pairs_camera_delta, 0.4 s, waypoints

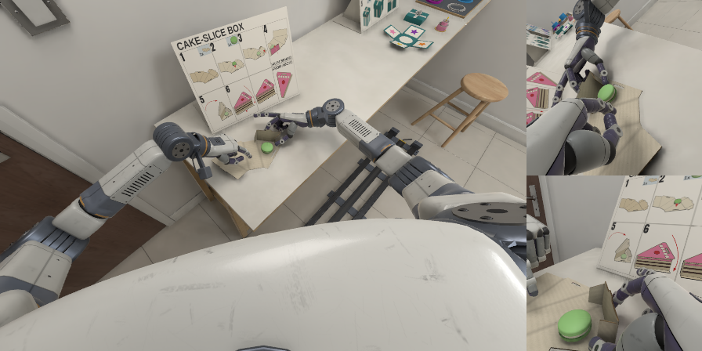R 38 -139 727, -58 68 44, -76 -65 1, 77, tips 26 23 123, 24 78 126, 4 153 102, -10 40 66, -21 39 59. L -104 -41 648, 5 43 90, -81 55 -21, 0, tips 33 -78 95, 29 -109 122, 5 -40 64, -10 -37 59, -22 -37 55. Base. Head -14 62. Camera 1392, 0 -47 -88

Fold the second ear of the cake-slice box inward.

R: position x=-3 y=+8 z=+8 rotation rx=+0.5 ry=-1.1 rz=-2.3 grip=+6 thumb thumb_x=-11 thumb_y=-7 thumb_z=+1 index index_x=+0 index_y=-1 index_z=+0 middle middle_x=+0 middle_y=-1 middle_z=+1 ring ring_x=+0 ring_y=+1 ring_z=-1 little little_x=+0 little_y=+0 little_z=+0 | L: position x=-82 y=+33 z=+9 rotation rx=+4.8 ry=+11.9 rz=+5.4 thumb thumb_x=+0 thumb_y=+0 thumb_z=+1 index index_x=+0 index_y=+0 index_z=+0 middle middle_x=+0 middle_y=+0 middle_z=+1 ring ring_x=+0 ring_y=+0 ring_z=+0 little little_x=+0 little_y=+0 little_z=+0 | base forward=+0 left=+0 turn_left=+0.0
